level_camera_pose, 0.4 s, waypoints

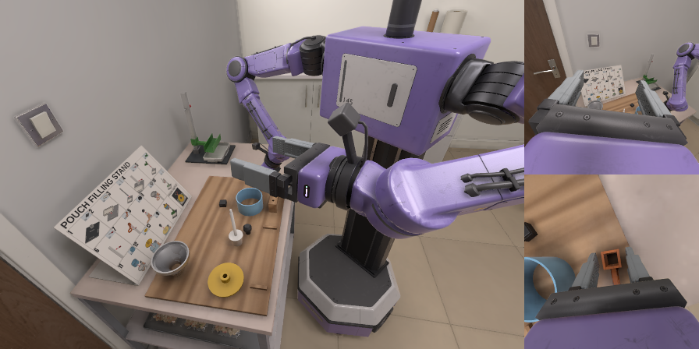R -56 672 820, -45 87 21, 42 0 91, 49. L -16 222 329, -80 7 60, 60 14 79, 94. Base. Camera 710, -4 62 79, 100 6 0
R486668455455587521542500591049 L496556332420507560560514579094 B500500500

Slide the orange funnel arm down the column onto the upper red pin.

R486668455455587521542500591000
